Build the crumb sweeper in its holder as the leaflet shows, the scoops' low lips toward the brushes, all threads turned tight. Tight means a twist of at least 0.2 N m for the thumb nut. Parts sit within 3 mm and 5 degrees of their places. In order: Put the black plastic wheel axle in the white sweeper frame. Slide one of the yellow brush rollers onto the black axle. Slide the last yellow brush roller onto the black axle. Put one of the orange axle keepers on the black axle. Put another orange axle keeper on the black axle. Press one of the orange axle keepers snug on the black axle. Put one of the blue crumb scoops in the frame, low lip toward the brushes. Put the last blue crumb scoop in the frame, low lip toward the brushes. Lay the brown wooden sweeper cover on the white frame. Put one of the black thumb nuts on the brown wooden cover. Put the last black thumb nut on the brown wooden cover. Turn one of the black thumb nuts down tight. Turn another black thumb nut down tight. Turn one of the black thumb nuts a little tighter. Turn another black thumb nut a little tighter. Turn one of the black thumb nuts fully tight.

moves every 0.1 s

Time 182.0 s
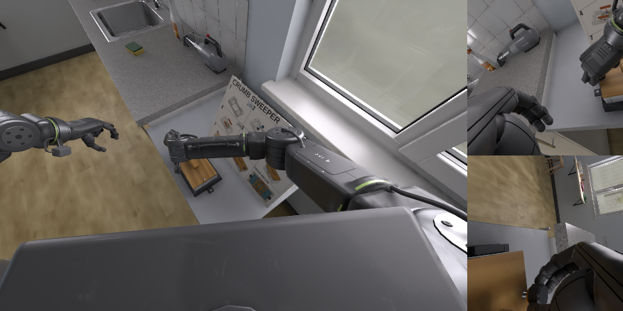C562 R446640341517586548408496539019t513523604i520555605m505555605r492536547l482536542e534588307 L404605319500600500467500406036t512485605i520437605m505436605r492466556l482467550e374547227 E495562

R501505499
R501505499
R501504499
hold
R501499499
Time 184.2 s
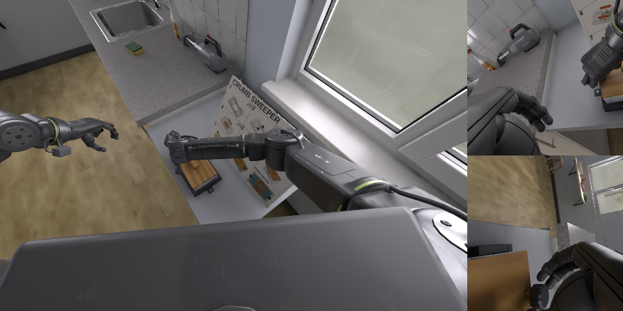C562 R446642341517586548408496539032t513517604i520562605m505562605r492534552l482533547e534589306 L404605319500600500467500406036t512485605i520437605m505436605r492466556l482467550e374547227 E495562

R501498500l500500501
R501496499r500500502l501499502
R501493499r500500502
R501491499
R502485499500502499500
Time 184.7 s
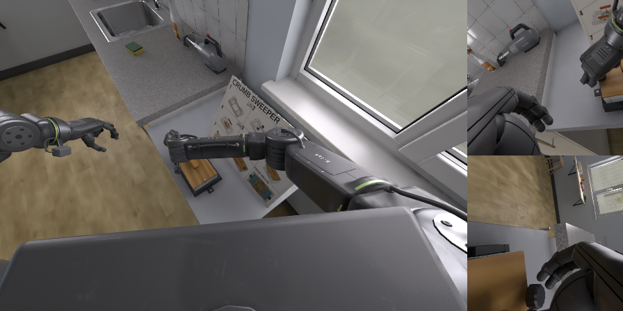C562 R446640341517586548408496539033t513517604i520562605m505562605r492534555l482533550e534588306 L404605319500600500467500406036t512485605i520437605m505436605r492466556l482467550e374547227 E495562

R503475499498507497500
R505462499496512495500
R508448500495515494500e487468515
R514439502494515495500e493453523
R523436505495512497500e507442529
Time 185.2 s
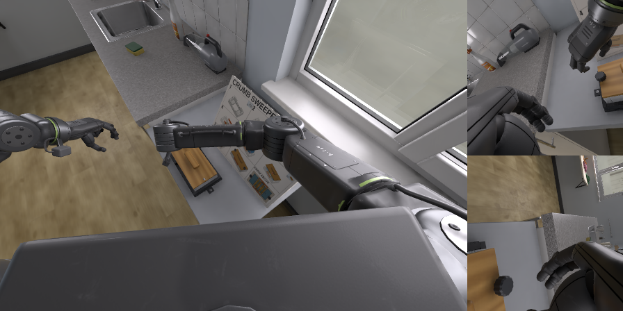C562 R449624341528587541415503552033t513516604i520562605m505562605r492534555l482533550e532580311 L404605319500600500467500406036t512485605i520437605m505436605r492466556l482467550e374547227 E495562

R531437507495508500500e521437530
R538439510496504503500e534434528
R543441511496500505500e544429524
R546443513497498506500m501500500e552434516
R548445514497497508500e558449509 Le500500501
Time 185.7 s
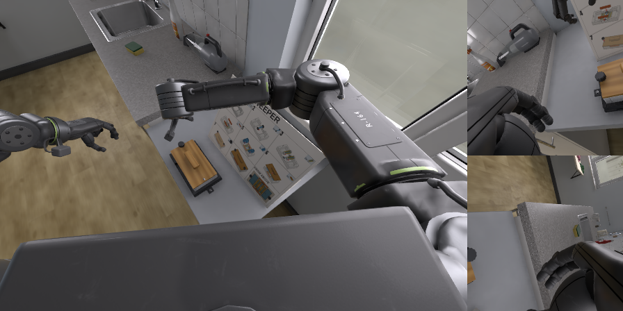C562 R463600345527590535417503556033t513516604i520562605m505562605r492534555l482533550e546553322 L404604319500600500467500406036t512485605i520437605m505436605r492466556l482467550e374547227 E495562

R550448516497496509500e563465502
R553453518497496510500
R556457522497496511500
R559464525497497513500
R562474529497498514500
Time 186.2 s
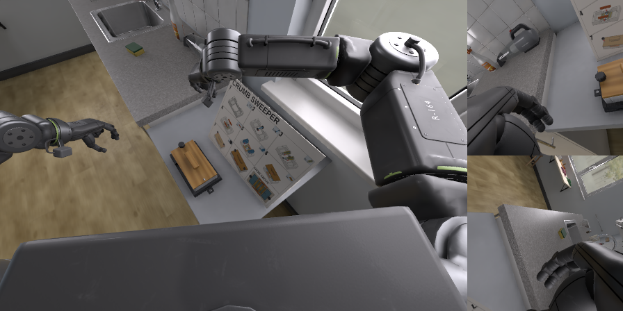C562 R483582354511594532415493552033t513516604i520562605m506562605r492534555l482533550e573545321 L404605319500600500467500406036t512485605i520437605m505436605r492466556l482467550e374547227 E495562

R564483531497499515500
R565494532496500515500
R565503530494502514500e552512471
R565513527492503513500e545511471
R564521524490504511500
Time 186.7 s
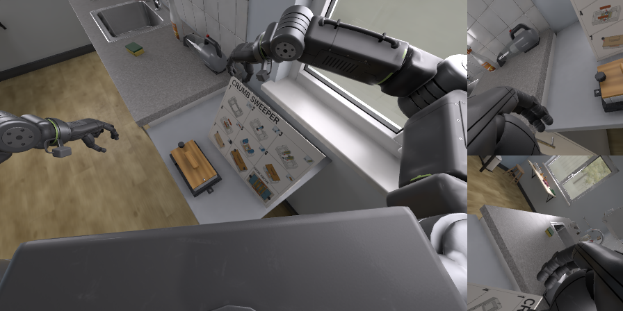C562 R507580367492596525418480553033t513516604i520562605m506562605r492534555l482533550e597548310 L403605319500600500467500406036t512485605i520437605m505436605r492466556l482467550e373547227 E495562

R563529520488504508500
R559535516487504506500
R554542512487505504500
R548549509488506502500
R540556507489508500500
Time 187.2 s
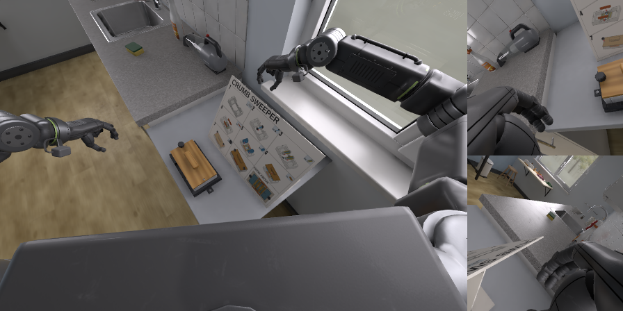C562 R530594374485598508423483561033t513516604i520562605m506562605r492534555l482533550e606554302 L403605319500600500467500406036t512485605i520437605m505436605r492466556l482467550e373547227 E495562

R532561504491509499500e500518497
R522565502494509497500e496518500
R514568500496510496500e493519502
R508569499497511495500
R505569498498513494500
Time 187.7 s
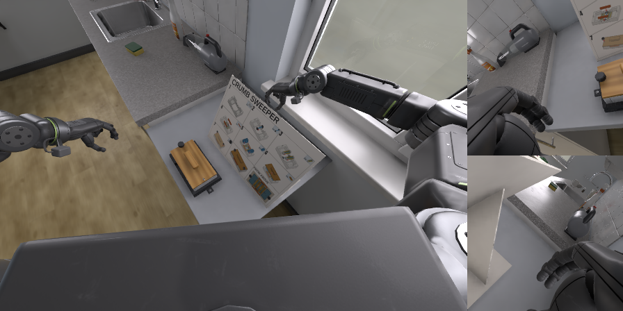C562 R540621375489599500432492572033t513516604i520562605m506562605r492534555l482533550e605562301 L403604319500600500467500406036t512485605i520437605m505436605r492466556l482467550e373547227 E495562

R503567499498516494500
R503561500499519494500
R502548502499521494500
R503533504500522495500
R504520505501521496500
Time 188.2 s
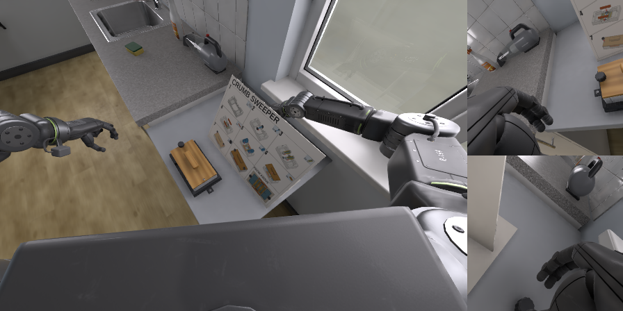C562 R541645376497600499452499588033t513516604i520562605m506562605r492534555l482533550e599572303 L403604319500600500467500406036t512485605i520437605m505436605r492466556l482467550e373547227 E495562

R503511505501519497500
R503506504501515497500
R502503503501510498500
hold
hold
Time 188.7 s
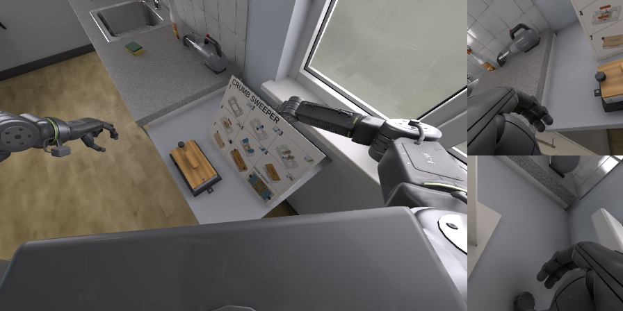C562 R543648378500600500470500595033t513516604i520562605m506562605r492534555l482533550e596576303 L403604319500600500467500406036t512485605i520437605m505436605r492466556l482467550e373547227 E495562

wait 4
R500500499
hold
R500500499
hold
hold
R500506499t500499500i500501500m500502500
R500512499
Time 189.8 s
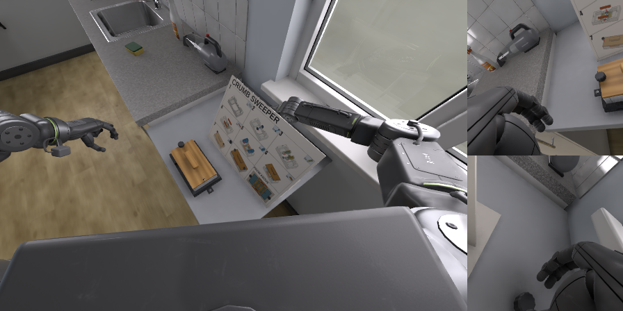C562 R542649378500600500470500596033t513516604i520562605m506562605r492534555l482533550e596577303 L403604319500600500467500406036t512485605i520437605m505436605r492466556l482467550e373547227 E495562

R500516499
R501516499t500499500i500501500
R501514498500501500500
R501510498
R500505499
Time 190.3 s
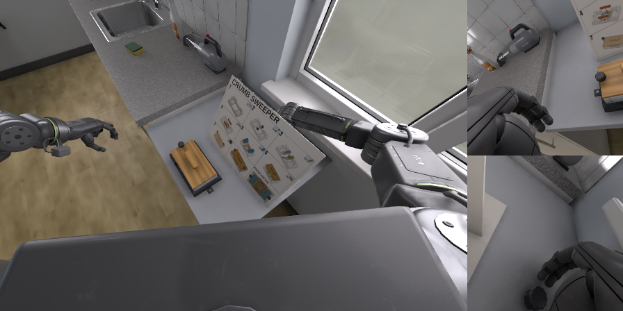C562 R542655378500600500471500596036t513515604i520564605m506564605r492534555l482533550e594580303 L403604319500600500467500406036t512485605i520437605m505436605r492466556l482467550e373547227 E495562

hold
hold
R501500499
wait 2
Rt500505500i500495500m500495500
hold
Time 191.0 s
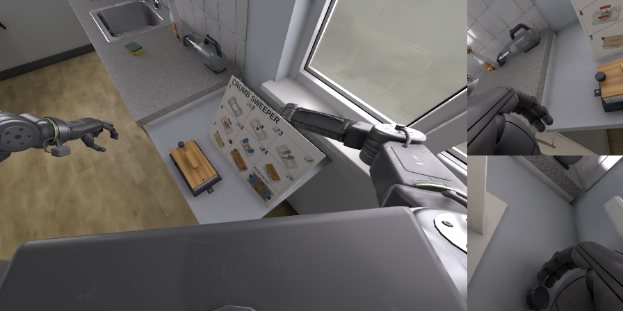C562 R542656378500600500471500596032t513517604i520562605m506562605r492534555l482533550e593580303 L403604319500600500467500406036t512485605i520437605m505436605r492466556l482467550e373547227 E495562

Rm500495500
Rt500504500i500495500m500495500
Ri500496500m500495500
Rt500503500i500495500m500495500
Rt500499500i500495500m499500500
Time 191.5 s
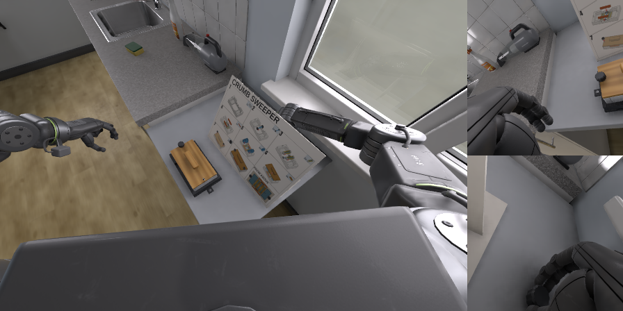C562 R542656378500600500471500596022t513521604i520555605m506556606r492534555l482533550e593580303 L403604319500600500467500406036t512485605i520437605m505436605r492466556l482467550e373547227 E495562

Ri500495500
Rt500502500i499500500m500498500
Rt501508498i499499499m500495498r500500499
Rt501510498r500500497l500500498
Rt501507499m500497499
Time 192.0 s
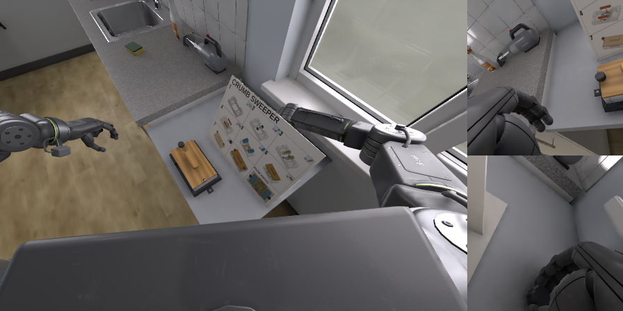C562 R542656378500600500471500596020t513522604i520554605m505555605r492534554l482533549e593580303 L403604319500600500467500406036t512485605i520437605m505436605r492466556l482467550e373547227 E495562

R500497499t500507499i500497499m500497499
R500493499t500508498i500496499m500496499r500500498l500500498
R499492498500497500500t500508498r500500498e502492503
R497494495499493501500t500509498m500495498r500500498l501500498
R495495492499487501500i499496499m500494498r500500498l501501498
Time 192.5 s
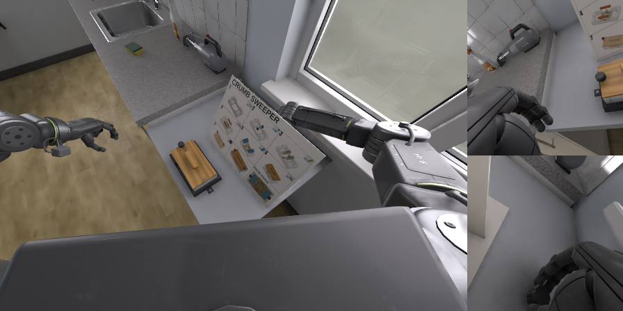C562 R542654377500600500467500594019t513522604i520554605m505555605r492533551l482533546e594578303 L403605319500600500467500406036t512485605i520437605m505436605r492466556l482467550e373547227 E495562

R494495489498482501500r500500498
R494487487499479502500r500500498l500500498
R497475486500478502500t500510497r500501498l500500498
R501460485501478503500t500511497i499495499
R505448485502478504500t501512497m499494498l500501499
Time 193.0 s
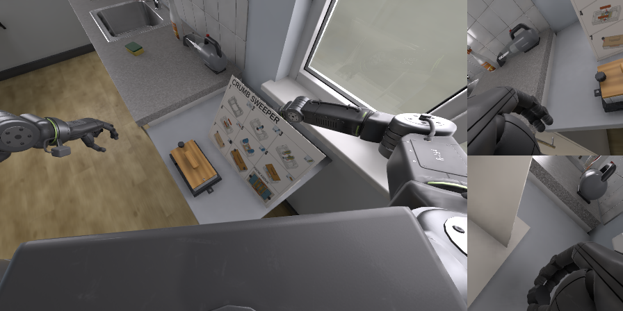C562 R540645372498600499441499581019t513523604i520553605m506554605r492534548l482534543e599572303 L403605319500600500467500406036t512485605i520437605m505436605r492466556l482467550e373547227 E495562

R507439485502478505500r499501499
R507434486502479505500
R505432486501480505500
R501432487501480504500e516474491
R497432487501480503500
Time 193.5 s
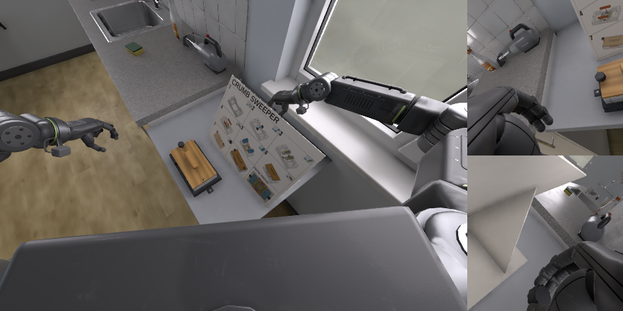C562 R542619367492600501421493561018t513523604i519553605m505554605r491535547l482535543e609560298 L403605319500600500467500406036t512485605i520437605m505436605r492466556l482467550e373547227 E495562

R493432487500479501500
R489432487500479500500
R486432487500479499500
R484433487501479498500t500511497r500501499l500501500
R483433487501479498500e490477513
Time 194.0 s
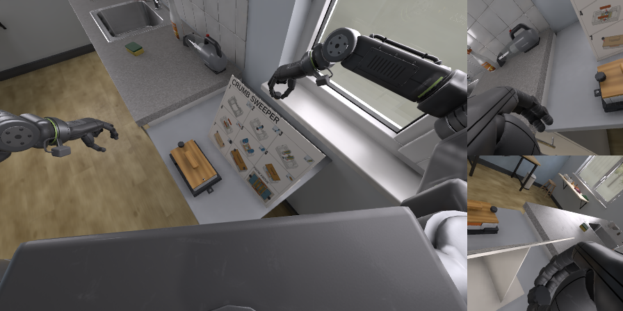C562 R537592362493600500407493535018t513523604i519553605m505554605r491535547l482535543e610552299 L403605319500600500467500406036t512485605i520437605m505436605r492466556l482467550e373547227 E495562

R480440486501479497500
R474450486501479497500
R469463487501480496500
R467474489500482496500
R469482491500485496500
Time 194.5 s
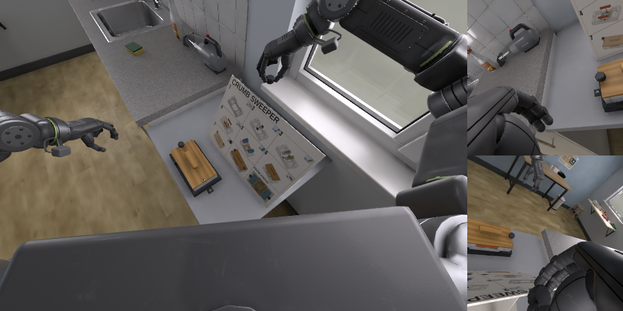C562 R526574357498600500400498508018t513523604i519553605m505554605r491536547l482536543e603544306 L403605319500600500467500406036t512485605i520437605m505436605r492466556l482467550e373547227 E495562

R475488493499488497500
R483492495500492498500
hold
R498498498500498500500
R500499498t499511497
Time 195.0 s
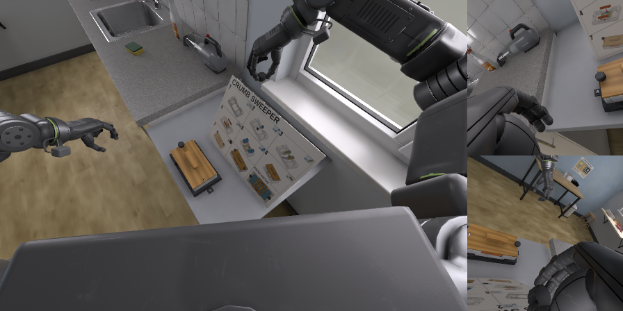C562 R520572356500600500400500499018t513523604i519553605m505554605r491536547l482536543e597543310 L403605319500600500467500406036t512485605i520437605m505436605r492466556l482467550e373547227 E495562

hold
hold
B500502498
B500507491
B500515481
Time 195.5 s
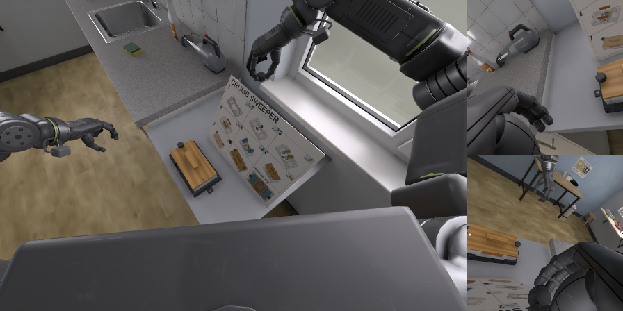C562 R520572356500600500400500498018t512523604i519553605m505555605r491536547l482536543e596543311 L403604319500600500467500406036t512485605i520437605m505436605r492466556l482467550e373547226 E495562

B499523470
B499531460
B500538451
B501545443
B501551436
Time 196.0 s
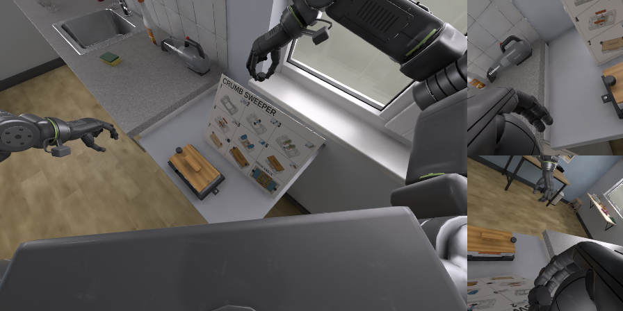C562 R520572356500600500400500498018t512523604i519553605m505555605r491536547l482536543e597543313 L403604319500600500467500406036t512485605i520437605m505436605r492466556l482467550e375547225 E495562

B501555430
B502559425
B502562421
B502564418
Rt501510498 B502564417
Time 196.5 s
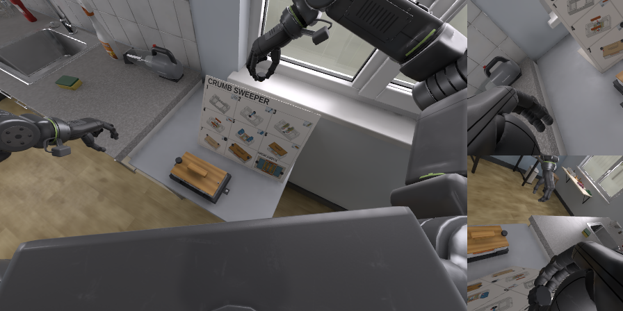C562 R520572356500600500400500498018t512523604i519553605m505555605r491536547l482536543e597543314 L403605319500600500467500406036t512485605i520437605m505436605r492466556l482467550e377547224 E495562

B502564418
B502563420
B502561423
B502557427
B501552432
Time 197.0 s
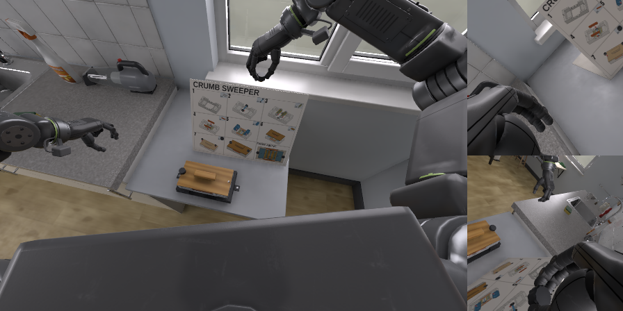C562 R520572356500600500400500498018t512523604i519553605m505554605r491536547l482536543e598543313 L404605319500600500467500406036t512485605i520437605m505436605r492466556l482467550e377547225 E495562

B501547439
B500541447
B500535456
B500527466
B500519476
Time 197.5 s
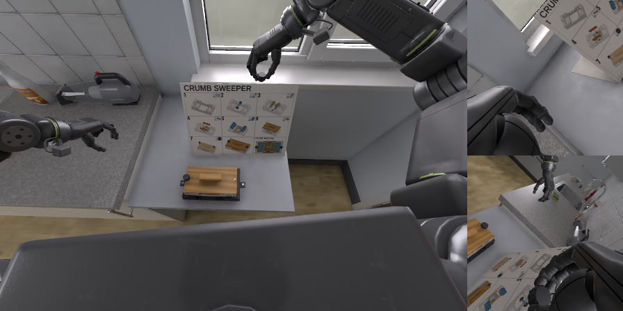C562 R520572356500600500400500498018t512523604i519553605m505554605r491536547l482536543e598543311 L404605319500600500467500406036t512485605i520437605m505436605r492466556l482467550e375547227 E495562

B500511486
Rt502511497
hold
hold
Rt501509498i500496499
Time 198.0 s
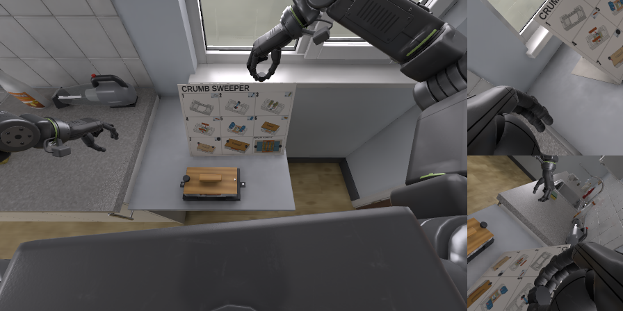C562 R520572356500600500400500498018t513523604i519553605m505554605r491536547l482536543e597543310 L403604319500600500467500406036t512485605i520437605m505436605r492466556l482467550e373547227 E495562

Rt500507499i500497499m500496499
hold
hold
Rt500508498
hold
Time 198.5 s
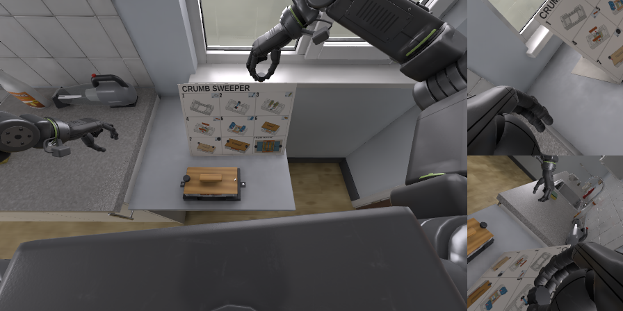C562 R520572356500600500400500498019t512522605i520553605m505555606r491536547l482536543e597543310 L403605319500600500467500406036t512485605i520437605m505436605r492466556l482467550e373547227 E495562

hold
hold
R500489497500498500500e499491500 L510505497t500501500i500499500m500499500
R499480494500496500500e498483500 L521511496499500500500
R496479485501488500500e497479500 L536520494498501501500
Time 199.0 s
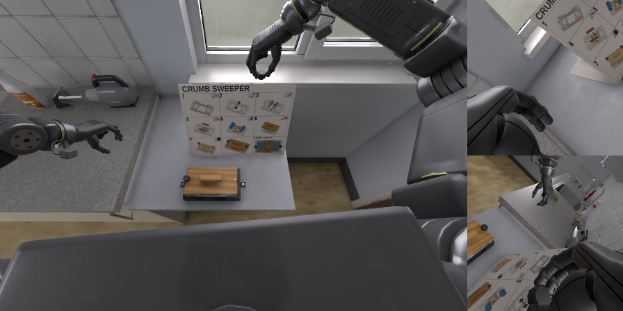C562 R520569355500600500400500496019t512523604i520553605m505555606r491536547l482536543e597541310 L407607318500600499467499405038t512486605i520436605m505435605r492466556l482467550e373547228 E495562

R493487475501480500500e496479500 L547526492497501501500
R491503468501473500500e495484501 L556531490
R489518464500469500500t500509498i499496499m500495498e496491501 L560533488498501500500
R489531462500467500500t500510497m500494498e493502505 L562534486
R488540461500466501500t500511497i499495499e491507507 L562534484499502500500
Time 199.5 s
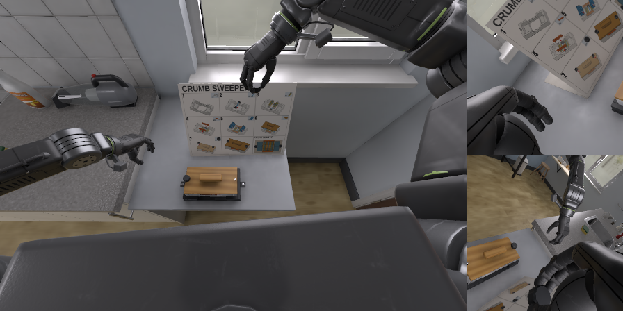C562 R515573342500600501409501458018t512523604i520553605m505555605r491536547l482536543e595535310 L430620315499600496466495406038t512486605i520436605m505435605r492466556l482467550e373550241 E495562

R488546461500467501500e490511508 L561533483
R488549462501467501500e488514509 L560532481
R489552461501467501500m500493497e484515511 L555528480502500499500
R488554461501467501500e481516512 L549523479503500499500
R489556462500468501500e477517513 L538514480504500498500
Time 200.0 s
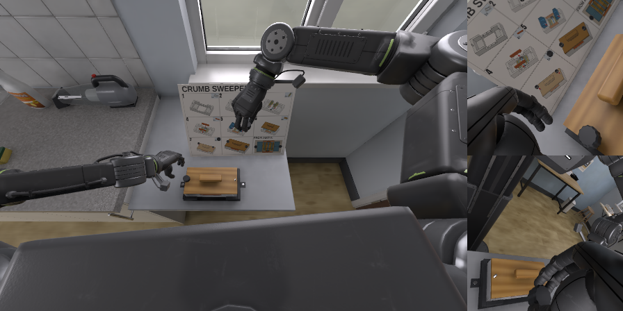C562 R510594326498600502439500421018t512523604i520553605m505554605r491536547l482536543e590540314 L452632308498600497465497406038t512486605i520436605m505435605r492466556l482467550e378560259 E495562

R489557463500469501500 L527507482504501498500
R489558464500469501500e472521513 L515502487
R489558464500470501500e468520513
R489559466501471501500e465523512
R490558468501473501500e467528509 L501500499
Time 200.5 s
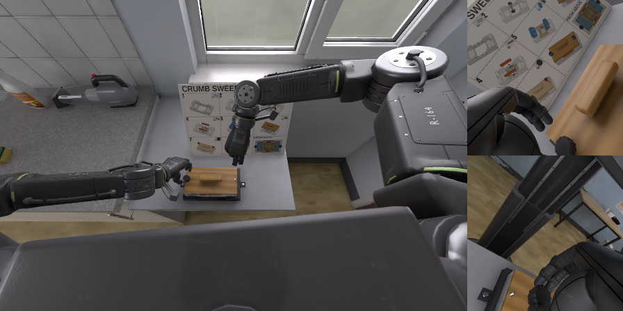C562 R506619312496600501478500403018t512523604i520553605m505554605r491536547l482536543e578549319 L457634304500600500464500407038t512486605i520436605m505435605r492466556l482467550e380565261 E495562

R492554472501477501500e470530506
R494548477500481501500e472527504
R496538483500486501500
R498529489500491501500
R499517494
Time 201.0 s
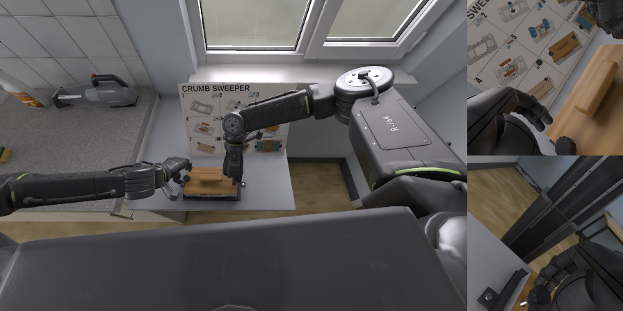C562 R504636305495600500501500400018t512523604i520553605m505554605r491536547l482536543e568559320 L457633304500600500464500407038t512486605i520436605m505435605r492466556l482467550e380565262 E495562

R500508497
hold
R501500499501500500500
hold
hold
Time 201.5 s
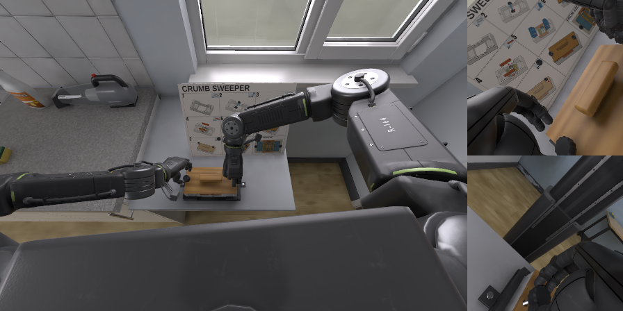C562 R503637305495600500501501400018t512523604i520553605m505554605r491536547l482536543e567560320 L457633304500600500464500407038t512486605i520436605m505435605r492466556l482467550e380565262 E495562

hold
R501500499500500499500
R502500499499500498500
R503501500
R502503500
R502505499
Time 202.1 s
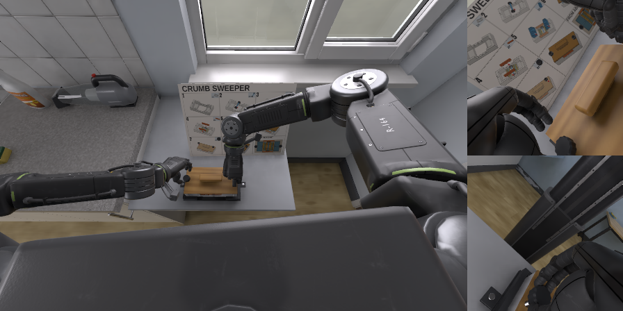C562 R504638305497600500501500400018t512523604i520553605m505554605r491536547l482536543e567561320 L457633304500600500464500407038t512486605i520436605m505435605r492466556l482467550e380565262 E495562

R501506499
R501506499
R501506499
R501499499t501511497i500495498m500494498
hold
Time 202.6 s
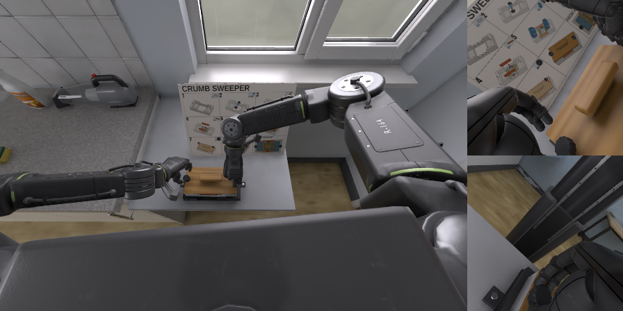C562 R504640305497600500501500400018t512523604i520552605m505554605r491536547l482536543e566562320 L457633304500600500464500407038t512486605i520436605m505435605r492466556l482467550e380565262 E495562

hold
hold
hold
hold
hold
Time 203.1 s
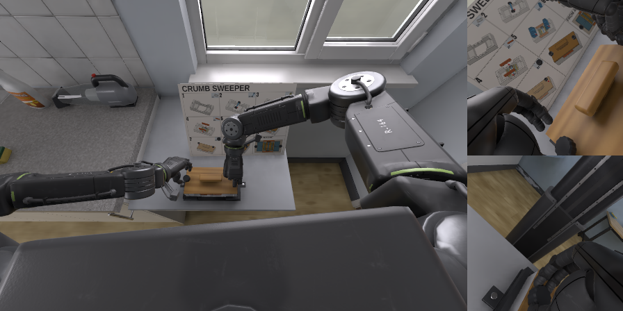C562 R504639305497600500501500400018t512523604i520552605m505554605r491536547l482536543e567562320 L457633304500600500464500407038t512486605i520436605m505435605r492466556l482467550e380565262 E495562

R501499499t501508498i499497499m500496499
R500497499t501507498
hold
R501498499
R501501499
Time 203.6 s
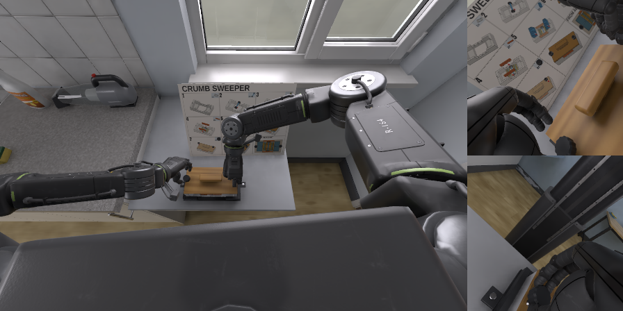C562 R504639305497600500501500400018t512522604i520553605m505554605r491536547l482536543e567561320 L457633304500600500464500407038t512486605i520436605m505435605r492466556l482467550e380565261 E495562

R501504499
R501505499
R501506499
R501500499t501509498
Rt501510498i499496499m500495499
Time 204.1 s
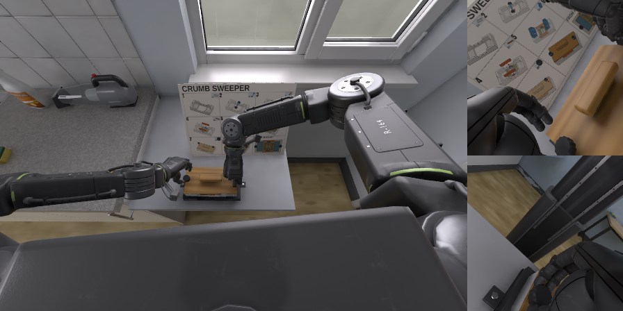C562 R504640305497600500501500400018t513522604i520552605m505554605r491536547l482536543e567562320 L457633304500600500464500407038t512486605i520436605m505435605r492466556l482467550e380565262 E495562

R500498499
hold
Rm500495498
hold
Rt500509498
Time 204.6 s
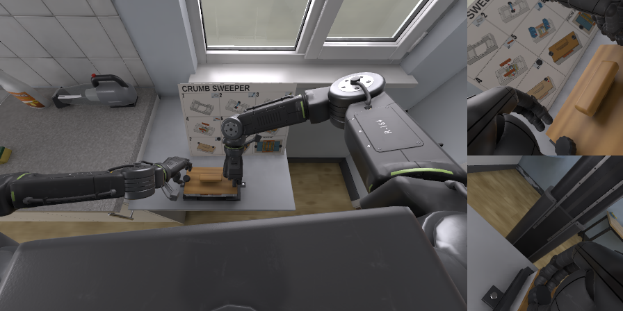C562 R504639305497600500501500400018t513523604i520553605m505554606r491536547l482536543e567562320 L457633304500600500464500407038t512486605i520436605m505435605r492466556l482467550e380565262 E495562

R501498499t500507498i500497499m501496498
R501494499
R501493499
hold
hold
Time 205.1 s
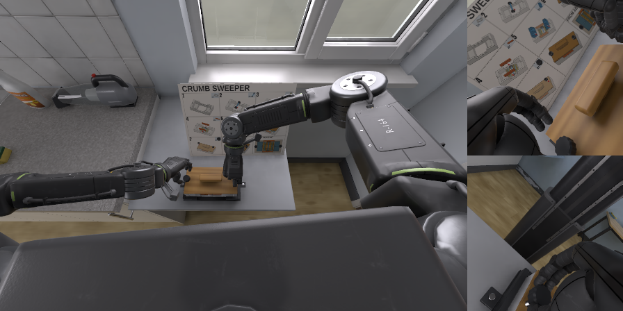C562 R504638305497600500502500400018t513522604i520553605m506554605r491536547l482536543e567561320 L457633304500600500464500407038t512486605i520436605m505435605r492466556l482467550e380565261 E495562

hold
hold
R501500499500500499500
R500500499500500498500
R500502499500500497500
R500503499
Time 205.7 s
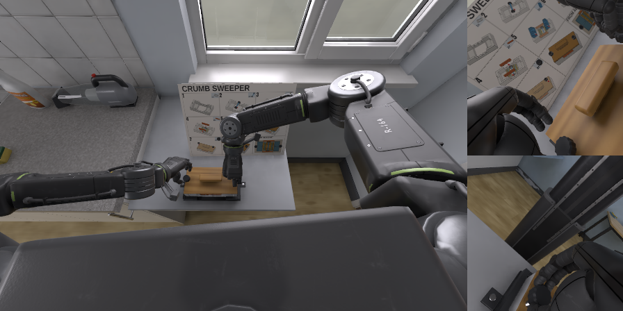C562 R504638305499600499501499400018t513522604i520553605m506554605r491536547l482536543e566561320 L457633304500600500464500407038t512486605i520436605m505435605r492466556l482467550e380565262 E495562

R501505499
R501506499
R501506499
R501506499
R501499499t501509498m499495498
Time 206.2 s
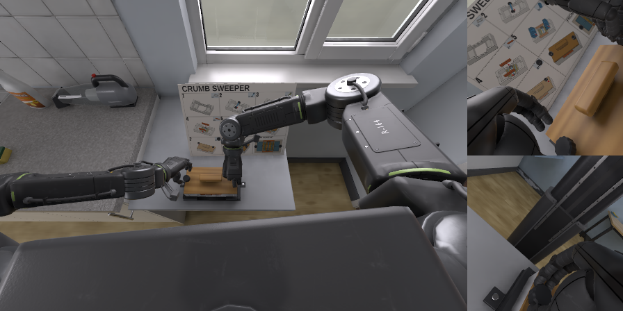C562 R504640305500600500501500400018t513522604i520552605m506554605r491536547l482536543e565562320 L457633304500600500464500407038t512486605i520436605m505435605r492466556l482467550e380565262 E495562

hold
hold
hold
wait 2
Rt500507499
R501498499
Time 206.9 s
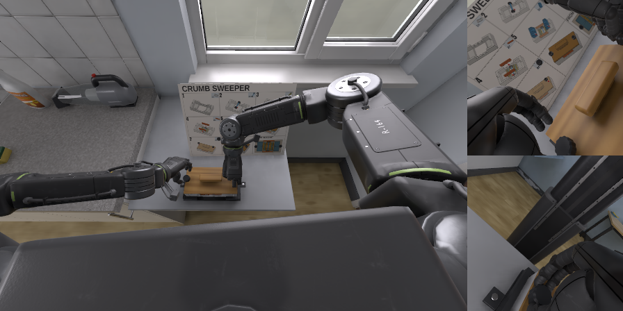C562 R504640305500600500501500400018t513522604i520553605m505554605r491536547l482536543e565562320 L457633304500600500464500407038t512486605i520436605m505435605r492466556l482467550e380565262 E495562

R501497499m500496499
R500497499501500498500
R500498499501500497500e491493503
R500501499501500497500e490493503
R500504499e489493503
